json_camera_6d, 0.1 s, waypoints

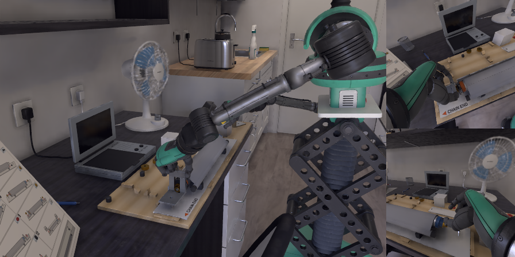R 113 -22 1296, -54 80 -27, -84 -51 17, 13, tips 15 27 124, 15 67 126, 6 44 74, -10 40 66, -22 39 60. L -44 119 897, 14 75 65, 94 11 -33, 28, tips 15 -18 125, 15 -75 125, 7 -45 63, -11 -43 56, -22 -41 51. Base. Camera 511, 0 -94 -33
{"right": {"position": [0.113, -0.022, 1.296], "rotation": [-0.001, -0.321, -0.947, -0.842, -0.511, 0.174], "gripper": 0.013, "thumb": [0.015, 0.027, 0.124], "index": [0.015, 0.067, 0.126], "middle": [0.006, 0.044, 0.074], "ring": [-0.010, 0.040, 0.066], "little": [-0.022, 0.039, 0.060]}, "left": {"position": [-0.044, 0.119, 0.897], "rotation": [0.316, -0.651, 0.690, 0.939, 0.110, -0.326], "gripper": 0.028, "thumb": [0.015, -0.018, 0.125], "index": [0.015, -0.075, 0.125], "middle": [0.007, -0.045, 0.063], "ring": [-0.011, -0.043, 0.056], "little": [-0.022, -0.041, 0.051]}, "base": [0.000, 0.000, 0.000]}

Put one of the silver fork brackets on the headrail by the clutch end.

{"right": {"position": [0.113, -0.022, 1.296], "rotation": [0.006, -0.330, -0.944, -0.839, -0.516, 0.175], "gripper": 0.013, "thumb": [0.015, 0.027, 0.124], "index": [0.015, 0.067, 0.125], "middle": [0.006, 0.043, 0.074], "ring": [-0.010, 0.040, 0.066], "little": [-0.022, 0.039, 0.060]}, "left": {"position": [-0.044, 0.124, 0.899], "rotation": [0.287, -0.663, 0.692, 0.948, 0.090, -0.306], "gripper": 0.013, "thumb": [0.016, -0.035, 0.122], "index": [0.017, -0.059, 0.122], "middle": [0.007, -0.044, 0.063], "ring": [-0.010, -0.042, 0.056], "little": [-0.021, -0.041, 0.051]}, "base": [0.000, 0.000, 0.000]}
